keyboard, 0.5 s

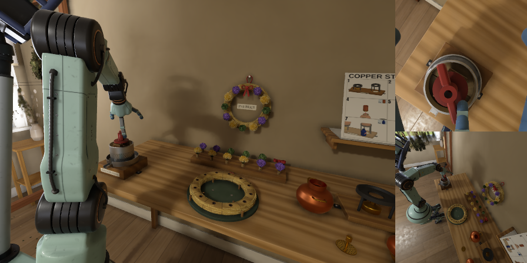R -353 224 868, -9 82 57, 93 28 -25, 142, tips 0 -82 146, 71 41 146, -67 41 148. Base. Camera 456, 1 28 96, 100 -3 0

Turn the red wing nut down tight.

> a52 f2 w19 middle -3 -1 -1
